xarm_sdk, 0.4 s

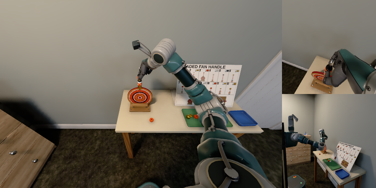R 563 -229 262, 20 38 -90, 89 -45 0, 14, tips 17 24 107, 18 61 108, 7 44 74, -10 41 66, -21 39 59. Base. Head -25 42. Camera 129 -39 555, 67 -31 -67, -42 -91 0
arm.set_servo_cartesian([562.6, -229.2, 262.1, 179.9, -25.7, 63.0])
arm.set_gripper_position(121)
arm.move_thumb(16.9, 23.9, 106.6)
arm.move_index(17.9, 61.2, 107.9)
arm.move_middle(6.6, 43.9, 74.0)
arm.move_ring(-9.7, 40.5, 65.6)
arm.move_little(-21.1, 39.4, 59.5)
base.move(0.0, 0.0, 0.0)
head.move(-25.0, 42.0)

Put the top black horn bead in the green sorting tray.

arm.set_servo_cartesian([562.8, -229.0, 276.8, 179.9, -25.6, 63.0])
arm.set_gripper_position(0)
arm.move_thumb(17.1, 32.2, 104.3)
arm.move_index(18.9, 55.8, 104.6)
arm.move_middle(6.7, 44.0, 69.9)
arm.move_ring(-9.7, 40.5, 61.5)
arm.move_little(-21.1, 39.4, 56.5)
head.move(-24.9, 42.0)
